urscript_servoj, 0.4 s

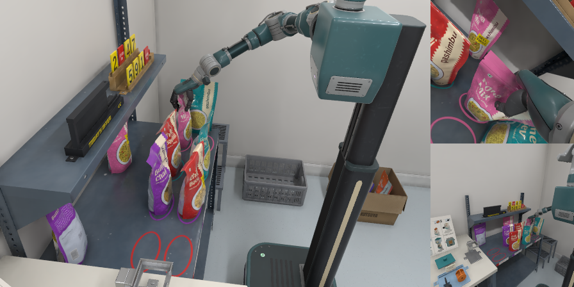R joints 50 67 -81 91 49 -26 34, 549 -332 170, 5 1 -100, 98 18 5, 20, tips 15 29 125, 21 64 125, 4 64 125, -13 65 122, -28 71 110. Torso joints 789. Base. Camera 304 945 850, 6 -83 -55, -99 -11 5
servoj([0.8669, 1.1707, -1.4058, 1.5796, 0.8540, -0.4516, 0.5996])
rq_move(202)
set_thumb([0.015, 0.029, 0.125])
set_index([0.021, 0.064, 0.125])
set_middle([0.004, 0.064, 0.125])
set_ring([-0.013, 0.065, 0.122])
set_little([-0.028, 0.071, 0.110])
set_torso([0.789])
set_base([0.000, 0.000, 0.0000])

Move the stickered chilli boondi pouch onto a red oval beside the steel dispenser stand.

servoj([0.8660, 1.1945, -1.4020, 1.6084, 0.8561, -0.4569, 0.6019])
rq_move(66)
set_thumb([0.015, 0.001, 0.124])
set_index([0.021, 0.091, 0.125])
set_middle([0.004, 0.092, 0.125])
set_ring([-0.013, 0.092, 0.122])
set_little([-0.027, 0.091, 0.109])
set_base([0.000, 0.000, -0.0001])
